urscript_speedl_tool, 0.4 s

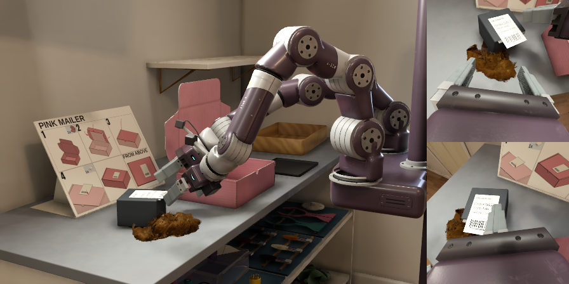R -152 388 1474, -82 56 -14, -16 1 99, 0. L -74 392 1310, -55 65 53, 69 -1 72, 94. Base. Camera 1303, 0 19 98, 100 0 0

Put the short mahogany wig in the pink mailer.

speedl(in_tool([-0.020, 0.015, 0.012, 0.00, 0.00, 0.00]), a=5) # right
rq_move(254) # right
speedl(in_tool([-0.029, -0.002, 0.171, 0.00, 0.00, 0.00]), a=5) # left
rq_move(0) # left
set_base([0.000, 0.000, 0.000])
